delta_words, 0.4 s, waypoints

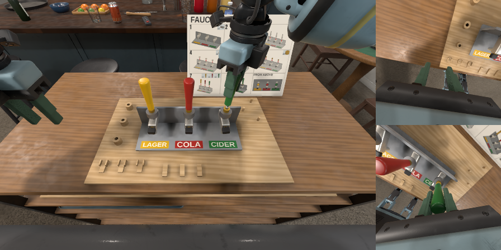R 112 239 311, 1 100 0, 65 0 76, 25. L -317 247 220, 0 100 0, 100 0 0, 40. Base. Head 0 51. Camera 439, 0 78 63, 100 0 0

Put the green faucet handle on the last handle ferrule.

R down 11 close 25 L right 0 tipaway 0
